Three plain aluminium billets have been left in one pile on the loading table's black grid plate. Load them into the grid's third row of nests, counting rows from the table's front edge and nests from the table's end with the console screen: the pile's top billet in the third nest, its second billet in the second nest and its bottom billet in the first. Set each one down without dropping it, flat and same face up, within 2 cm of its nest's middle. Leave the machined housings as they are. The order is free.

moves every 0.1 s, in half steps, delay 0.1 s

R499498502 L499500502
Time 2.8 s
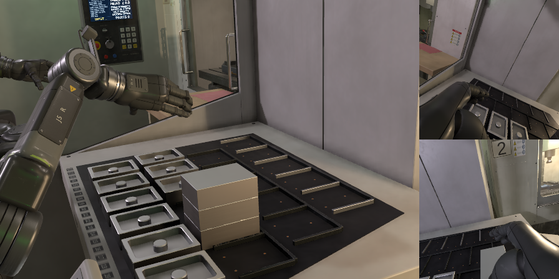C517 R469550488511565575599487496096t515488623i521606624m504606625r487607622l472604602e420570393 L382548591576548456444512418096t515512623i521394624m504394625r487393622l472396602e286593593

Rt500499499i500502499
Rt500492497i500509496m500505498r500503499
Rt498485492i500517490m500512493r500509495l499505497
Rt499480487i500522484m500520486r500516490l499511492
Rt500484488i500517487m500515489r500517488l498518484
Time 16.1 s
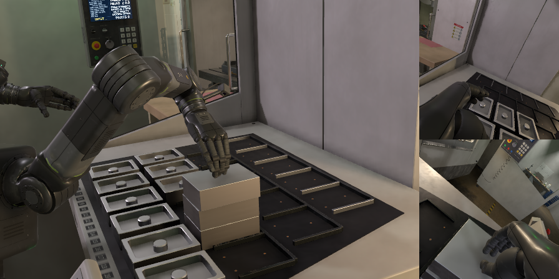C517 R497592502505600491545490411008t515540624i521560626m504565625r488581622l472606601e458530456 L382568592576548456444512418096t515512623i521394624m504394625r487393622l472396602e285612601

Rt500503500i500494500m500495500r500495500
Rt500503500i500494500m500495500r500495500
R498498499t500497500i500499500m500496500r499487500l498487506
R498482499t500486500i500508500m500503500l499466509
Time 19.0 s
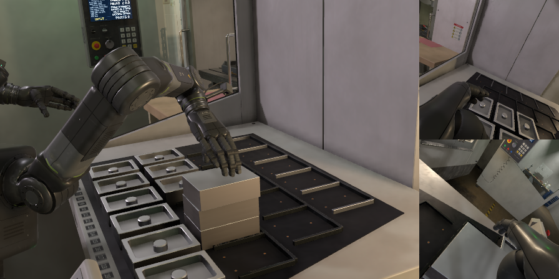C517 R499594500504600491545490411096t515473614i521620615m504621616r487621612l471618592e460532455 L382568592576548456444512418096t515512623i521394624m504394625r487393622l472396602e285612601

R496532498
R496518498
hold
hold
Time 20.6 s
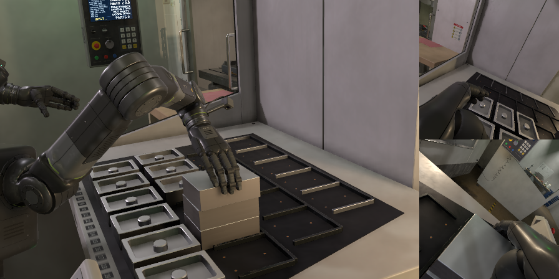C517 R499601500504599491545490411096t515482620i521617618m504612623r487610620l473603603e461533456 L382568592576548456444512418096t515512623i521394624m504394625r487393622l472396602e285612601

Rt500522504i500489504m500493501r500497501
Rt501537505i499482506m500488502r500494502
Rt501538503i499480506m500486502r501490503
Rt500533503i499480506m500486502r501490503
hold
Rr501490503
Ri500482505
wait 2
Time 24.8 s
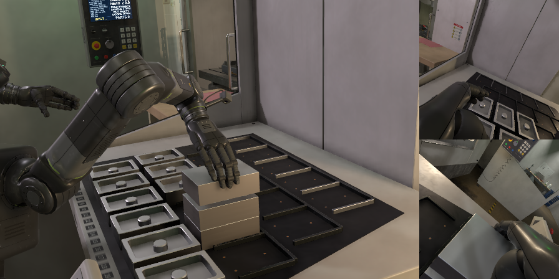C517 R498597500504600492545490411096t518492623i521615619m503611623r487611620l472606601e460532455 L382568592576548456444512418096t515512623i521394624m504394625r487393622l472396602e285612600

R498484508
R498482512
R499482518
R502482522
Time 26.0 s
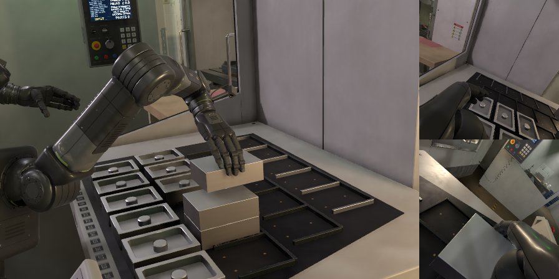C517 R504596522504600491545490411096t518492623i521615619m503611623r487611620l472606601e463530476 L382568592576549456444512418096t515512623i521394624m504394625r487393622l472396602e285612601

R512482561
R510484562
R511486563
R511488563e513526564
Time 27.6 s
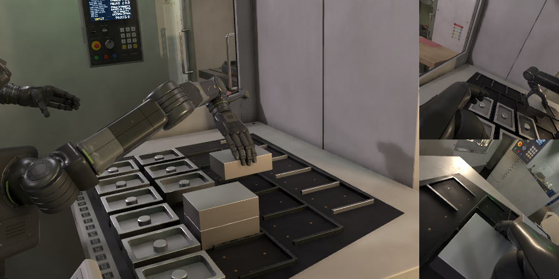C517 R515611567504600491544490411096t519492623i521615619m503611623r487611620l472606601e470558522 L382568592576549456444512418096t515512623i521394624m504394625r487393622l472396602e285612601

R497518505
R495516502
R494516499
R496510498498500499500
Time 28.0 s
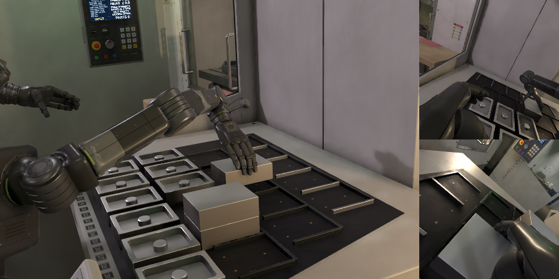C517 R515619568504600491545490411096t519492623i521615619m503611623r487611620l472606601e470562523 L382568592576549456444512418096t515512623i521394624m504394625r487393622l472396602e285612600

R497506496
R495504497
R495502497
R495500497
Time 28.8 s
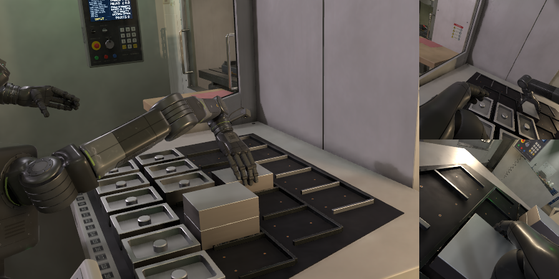C517 R515625568504600492544491411096t519492623i521615618m503611623r487611620l472606601e471565523 L382568592576548456444512418096t515512623i521394624m504394625r487393622l472396602e285612600

R496502495498500499500t499517502i500490503m500494501r500496501
Rt500499500i500499500m500499500r500499500
R498500492i500501500m500501500r500501500l500501499
Rt499498500i500501499m500501499r500501499l500502499
R499500493t499500500i500502498m500502498r500502499l500503498
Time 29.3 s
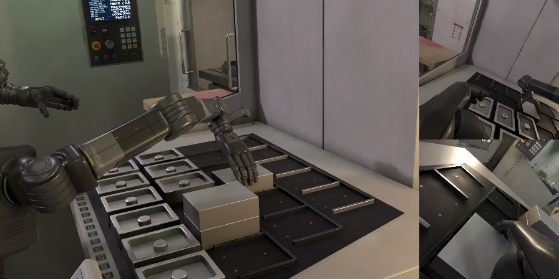C517 R515625568504600492544491411096t520488622i521617618m504613623r487612620l472606601e471565523 L382568592576548456444512418096t515512623i521394624m504394625r487393622l472396602e285612600

R499498493t499500501i500503498m500503498r500503498l500503498
R499480493t498494498i500508494m500508495r500507495l501505496
R498458495t496490494i500505496m500505496r500503497l500504497
R498434495t495492494i500502498m500501498r500500499
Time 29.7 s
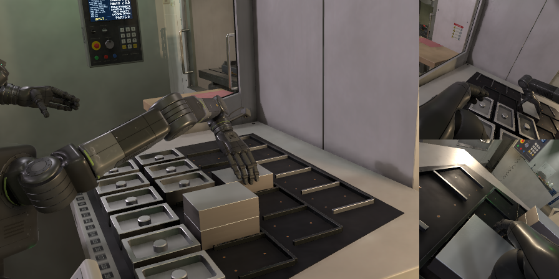C517 R515621567505599491544490411096t518481620i521623613m504619618r487618616l472610598e471563522 L382568592576548456444512418096t515512623i521394624m504394625r487393622l472396602e285612600

R497418494t497495496i499500500m500499500r500499500l499504497
R492412482t499496497i500504497m500503498r500505497l500504496
R486420463i500503498m500503498l500505496
R481442430i500501500r500504497l500504496e509444428
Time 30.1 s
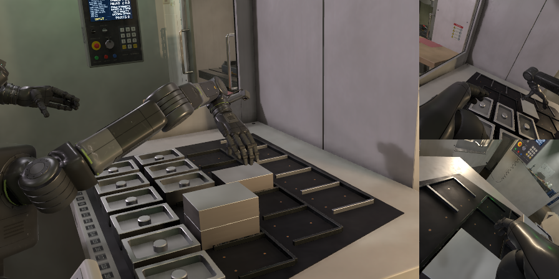C517 R514603563505599491544490411096t515474615i521626610m504621616r487620614l473613596e470554517 L382568592576548456444512418096t515512623i521394624m504394625r487393622l472396602e285612600

R474468404i500497502e515446401
R471486394i500496503l499503497e516460390
R469494390i500495503e514472389
R469498390499502502500e508480393
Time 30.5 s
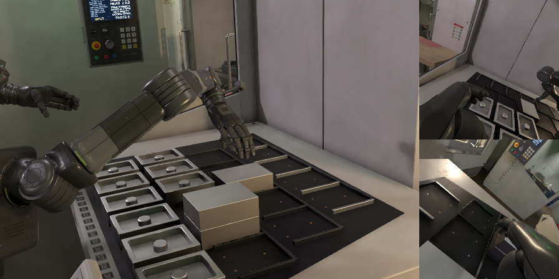C517 R510599545505600492545490411096t515473615i521623613m504621616r487621612l473615594e474545494 L382568592576548456444512418096t515512623i521394624m504394625r487393622l472396602e285612601

R469498390e500486395
R468500392e492488398
R468500392e485490397
R468496394e472482405
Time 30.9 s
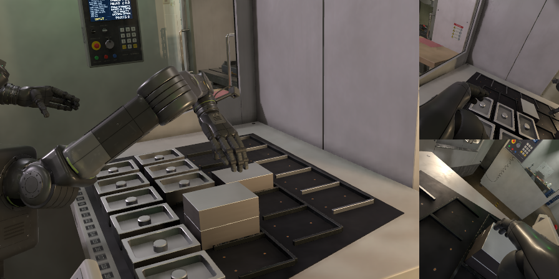C517 R503600519505600492544491411096t515473615i521620615m504621616r487621612l472615594e473542470 L382568592576548456444512418096t515512623i521394624m504394625r487393622l472396602e285612601

R472498401497502501500e458470418
R477498424e456466442
R482496449e463470467
R489498474e478482486
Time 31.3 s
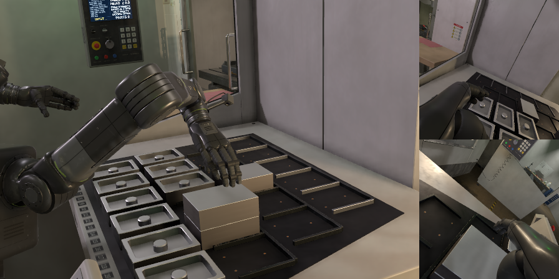C517 R498600503505600492544490411096t515473615i521620615m504621616r487621612l472615594e464536456 L382568592576548456444512418096t515512623i521394624m504394625r487393622l472396602e285612600

hold
hold
hold
R499510497e495490509
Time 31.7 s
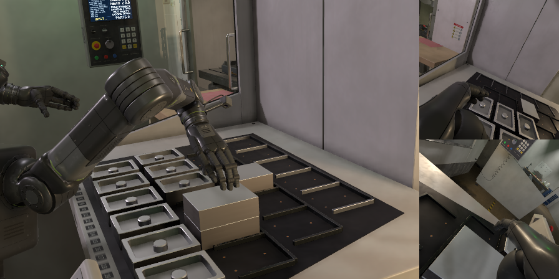C517 R498600501504599491544490411096t515473615i521620615m504621616r487621612l472615594e464535456 L382568592576548456444512418096t515512623i521394624m504394625r487393622l472396602e285612601

R499528497e492484514
R499540497e503496515
R500544500
R501540498
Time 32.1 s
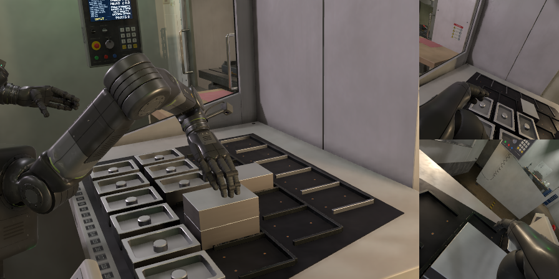C517 R498608501504599491543490411096t515473615i521620615m504621616r487621612l472615594e464535458 L382568592576548456444512418096t515512623i521394624m504394625r487393622l472396602e285612601

R499532497
R496516498503502499500
hold
R498498499500500500500
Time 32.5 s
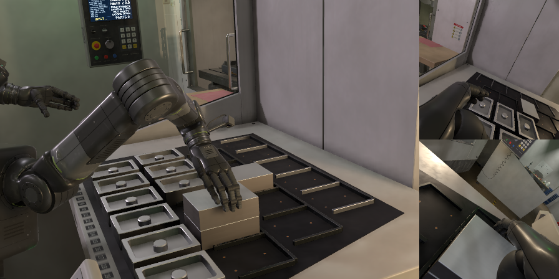C517 R498613501504600492543490410096t515473615i521620615m504621616r487621612l472615594e466537459 L382568592576548456444512418096t515512623i521394624m504394625r487393622l472396602e285612601

Rt500503501i500499501m500498502r500498502l500497502
R498496499t500505503i500497503m500495504r500495503l500495504
Ri500497503r500495504l499495504
Rt500503502i500496503m500495503r500495503l499494505
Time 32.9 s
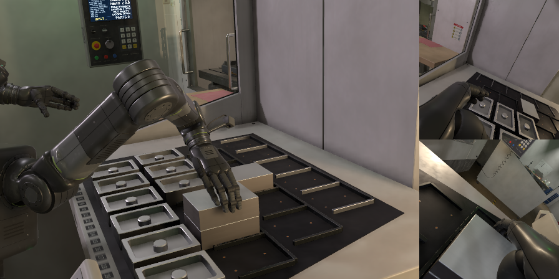C517 R498613501504600491543490410096t515477617i521618617m504617619r487617615l473608599e466537459 L382568592576548456444512418096t515512623i521394624m504394625r487393622l472396602e285612601

Rt500502501i500494504m500494503r500496503l499493505
Rt500502501i500494504m500495503r500495503
Rt500503502m500495503r500495503l500497502
Rt500503502i500499500m500496503r500495503l500496502
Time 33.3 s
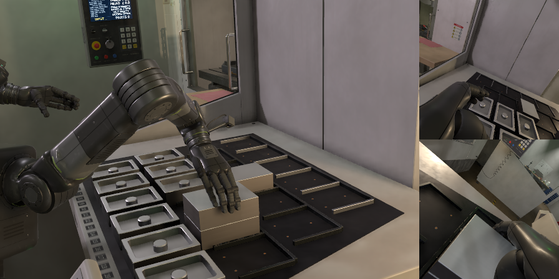C517 R498613501504599491543490410096t515480618i521615620m504612622r487613618l472602604e466536459 L382568592576548456444512418096t515512623i521394624m504394625r487393622l472396602e285612601

Rt500503502m500495503r500495503l500496502
R497500501t500505503m500495502r500495502l500497502
Rt500505503m500499500r500498501l500498501
Rt500508502i500495502m500497500l500503498
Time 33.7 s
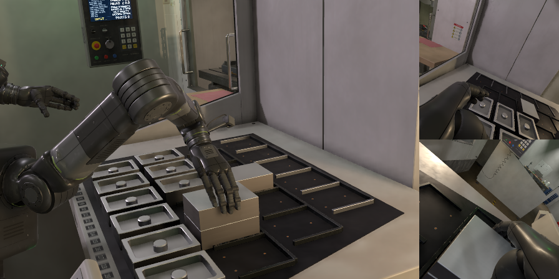C517 R498613501504599491543490410096t515480620i521615619m504609625r487609621l472600605e466536459 L382568592576548456444512418096t515512623i521394624m504394625r487393622l472396602e285612600

Rt501525505i500488504m500492501r500497501
Rt501538505i500480506m500486502r500493502
Rt501537503i499478506m501484502r500491502l499502499
Rt500535503m501483502r501490502l499501500
hold
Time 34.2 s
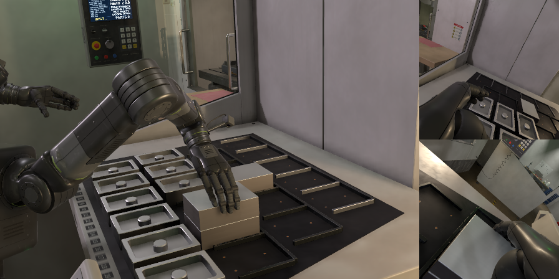C517 R498613501504599491543490410096t516489622i521613620m504609624r487609621l472602604e466536459 L382568592576548456444512418096t515512623i521394624m504394625r487393622l472396602e285612600

Ri500478506r501492502
Rl500499500
hold
hold
Rt498533502
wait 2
R497494496
R496488498
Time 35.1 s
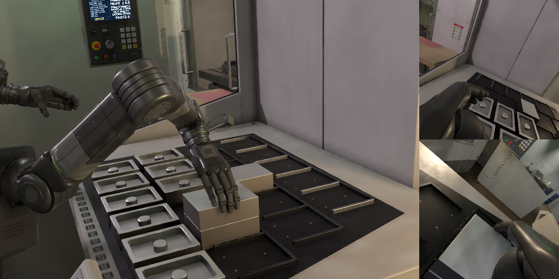C517 R498613501504600491544490411096t516490623i521614619m504610624r487610620l472601604e466536459 L382568592576548456444512418096t515512623i521394624m504394625r487393622l472396602e285612601

R495486497
R495482497t497532502i500476507r500490503l500502499
R495480497
R496478500
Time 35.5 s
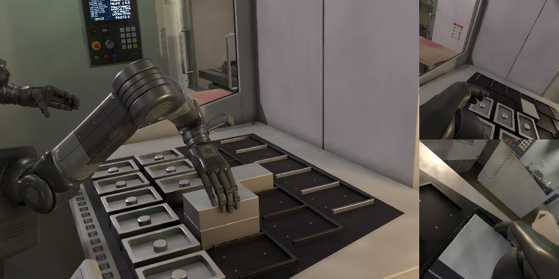C517 R498612501504600491543490410096t517490623i521614619m504610625r487610621l472602603e465536459 L382568592576549456444512418096t515512623i521394624m504394625r487393622l472396602e285612601

R496476500t500536501i499478506m500484501r500492502
R496476500
R496476500
R497478501
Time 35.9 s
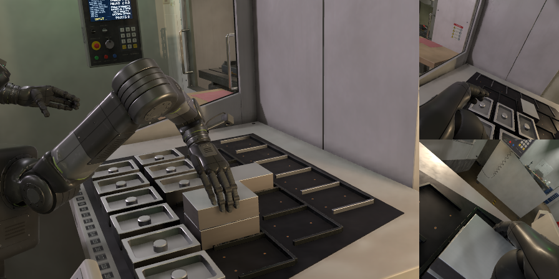C517 R498611501504600491543490410096t519491623i520615619m503611624r487610620l472603603e465536458 L382568592576549456444512418096t515512623i521394624m504394625r487393622l472396602e285612600

R497478501
R496466500
R496466500
hold
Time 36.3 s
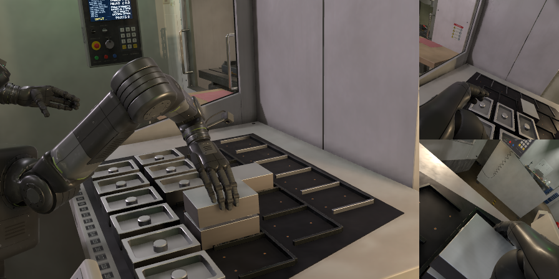C517 R498608501504600492543491410096t520492623i520616619m503611624r487610620l472603603e464535458 L382568592576549456444512418096t515512623i521394624m504394625r487393622l472396602e285612600

hold
hold
R499484502
R502484505
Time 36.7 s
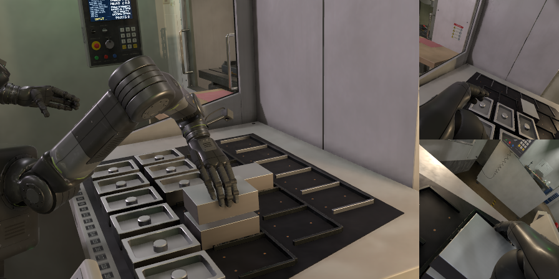C517 R498609501504600492543491410096t519492623i520615619m503611624r487610620l472603603e464535458 L382568592576549456444512418096t515512623i521394624m504394625r487393622l472396602e285612600

R506484510
R509484514
R512482516
R515482519
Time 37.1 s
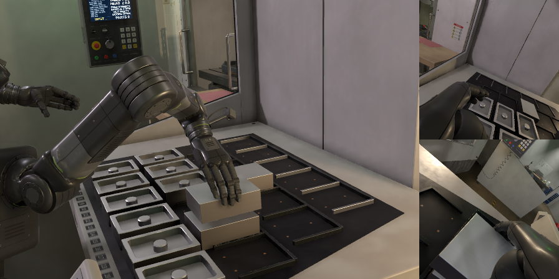C517 R501609504504600491543491410096t519492623i520615619m503611624r487610620l472603603e465535461 L382568592576549456444512418096t515512623i521394624m504394625r487393622l472396602e285612600

R519482524
R522482528500498500500
R524482531
R529482534
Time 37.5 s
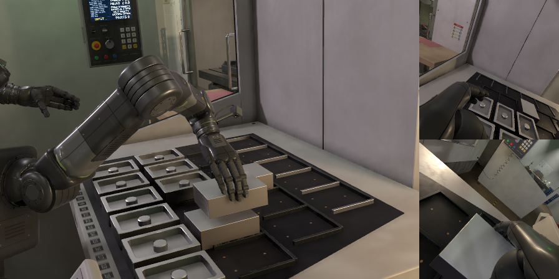C517 R506608510504600491544491411096t520492623i520615619m503611624r487610620l472603603e468536467 L382568592576549456444512418096t515512623i521394624m504394625r487393622l472396602e285612600

R534480539499498502500
R535480541
R537482545
R539482546
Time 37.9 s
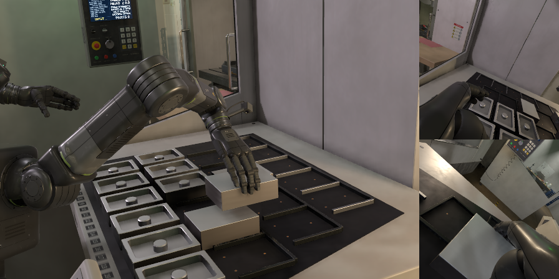C517 R513608518502600491545491411096t520492623i520616619m503611624r487610620l472603603e470537478 L382568592576549456444512418096t515512623i521394624m504394625r487393622l472396602e285612600

R540480544500498500500
R538480543
R535482540
R530486537
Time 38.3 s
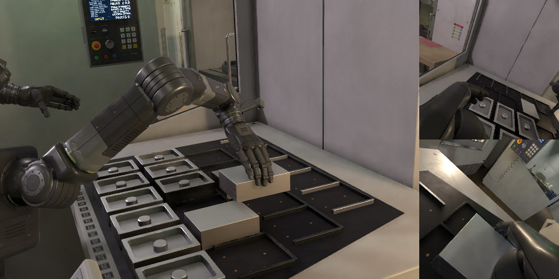C517 R523608528501600491545491411096t520492623i520616619m503611624r487610620l472603603e471540490 L382568592576549456444512418096t515512623i521394624m504394625r487393622l472396602e285612600

R523496528
R518506521500498500500
R509514512
R504516505
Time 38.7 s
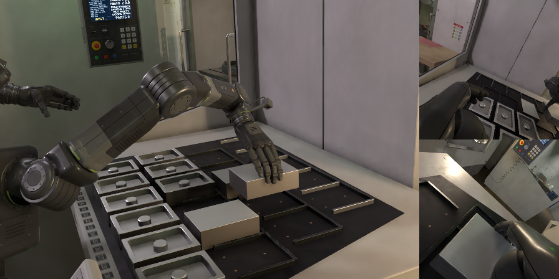C517 R528612534501600491546491412096t520492623i520616619m503611624r487610620l472603603e473544498 L382568592576549456444512418096t515512623i521394624m504394625r487393622l472396602e285612600

R500516500
R496512498
R494510499
R494506499
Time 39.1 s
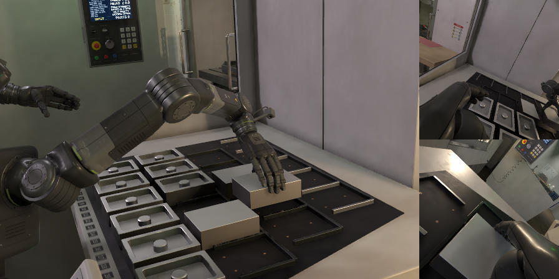C517 R529620535501600491546492412096t520492623i520616619m503611624r487610620l472603603e474547499 L382568592576549456444512418096t515512623i521394624m504394625r487393622l472396602e285612600

R496504498
R496502498
R496502500
R496498500
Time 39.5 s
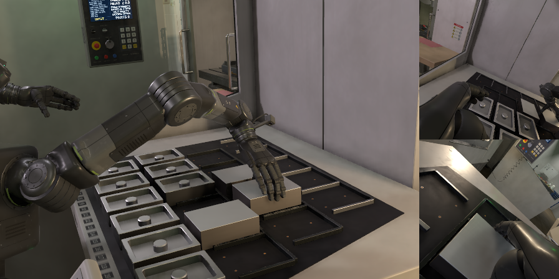C517 R529624535501600491546492412096t520492623i520616619m503611624r487610620l472603603e475549500 L382568592576549456444512418096t515512623i521394624m504394625r487393622l472396602e285612600

R496490500
hold
hold
R497498496t497525502i500482506m501488502r501494502l500499501
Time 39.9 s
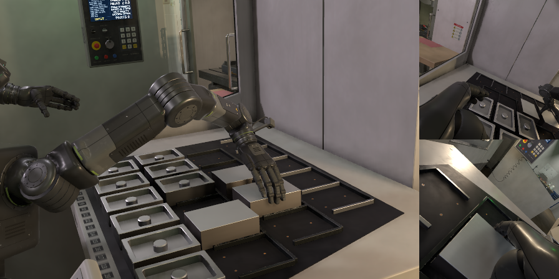C517 R529625535502600490546491412096t520492623i520616619m503611624r487610620l472603603e475549500 L382568592576548456444512418096t515512623i521394624m504394625r487393622l472396602e285612600

R497498494t499509502i500494503m500496501r500498501l500500501
R498498492t500499500i500501500m500501500r500501500l500500499
R500496491i500501499m500501499r500501499l500503498
Rt499500500i500501498m500502498r500502499
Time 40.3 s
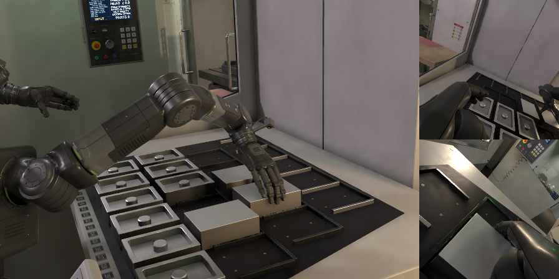C517 R529624535502600491546491412096t520487622i520617618m503612624r487612620l472602603e475550500 L382568592576548456444512418096t515512623i521394624m504394625r487393622l472396602e285612600

R498496492t500500501i500502498m500503498r500503498
R498480492t499497499i500505496m500505496r500505496l499508495
R496460491t496491495i500507495m500506495r500507495l499512491
R484444480t495487491i501510491m501509492r501507495l499515488
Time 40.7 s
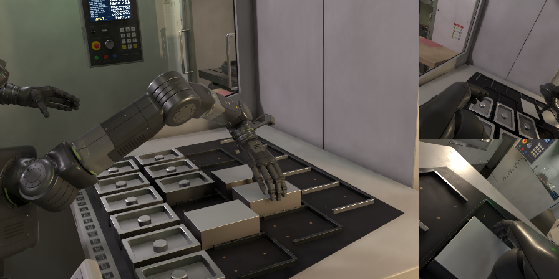C517 R529619533502600491546491412096t518481620i520623613m503618619r487618615l472612597e475548498 L382568592576548456444512418096t515512623i521394624m504394625r487393622l472396602e285612601

R466438466501502498500t495487492i501507494r501508494
R443458442t498494496i501503498m501502498r501503497
R427484424t499500499i500498501r500500499l500501499e487468411
R419496418500502500500i500496503m500498502r500498501l500499501
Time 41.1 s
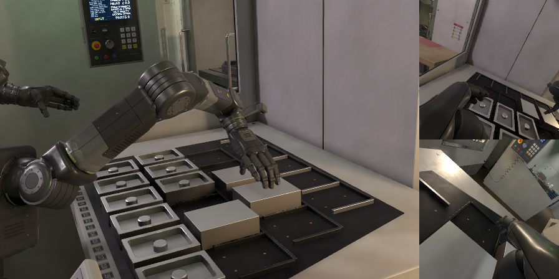C517 R517612520503600492545491411096t515473614i521627609m504622615r487622612l471619591e472540483 L382568592576548456444512418096t515512623i521394624m504394625r487393622l472396602e285612600

R419498418499504497500t500501500i500496503r500499501
R424500422i500496504
R428500427i500496504
R443498442499502502500i500496503
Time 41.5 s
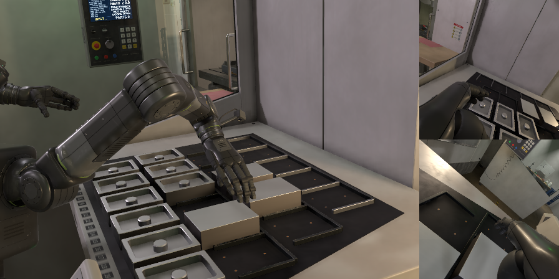C517 R502612504505600492544491411096t515473614i521622614m504621616r488622612l472617592e468537463 L382568592576548456444512418096t515512623i521394624m504394625r487393622l472396602e285612601

R460498460
R478498481
hold
R498498499
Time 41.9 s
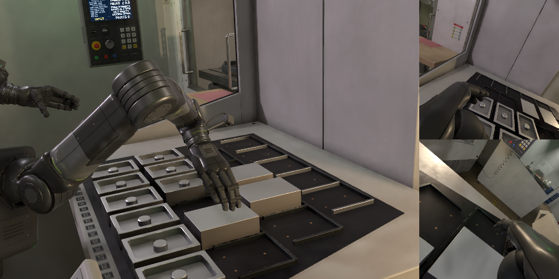C517 R498612501504600491543490410096t515473614i521620615m504621616r488622612l472617592e466537458 L382568592576548456444512418096t515512623i521394624m504394625r487393622l472396602e285612601

hold
hold
hold
R496512498
R496530498
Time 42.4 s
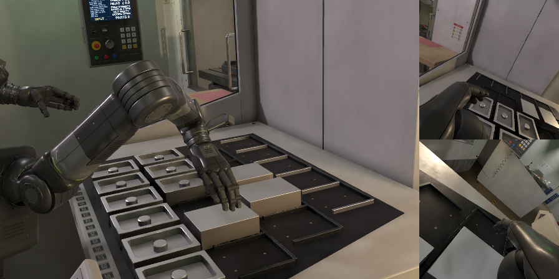C517 R498613501504600491543490410096t515473614i521620615m504621616r488622612l472617592e466537458 L382568592576548456444512418096t515512623i521394624m504394625r487393622l472396602e285612601

R498542499
R496546498499498497500
R496542500
R496532500
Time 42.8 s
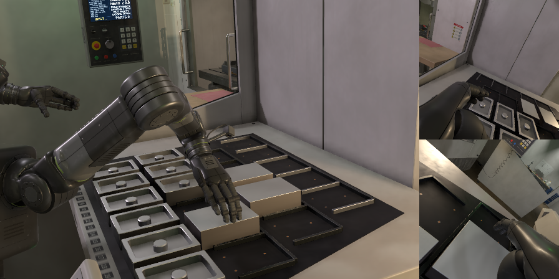C517 R498622501505599491544490411096t515473614i521620615m504621616r488622612l472617592e470541461 L382568592576548456444512418096t515512623i521394624m504394625r487393622l472396602e285612601

R498516499
hold
hold
Rt500503502i500498502m500496502r500497502l500497503
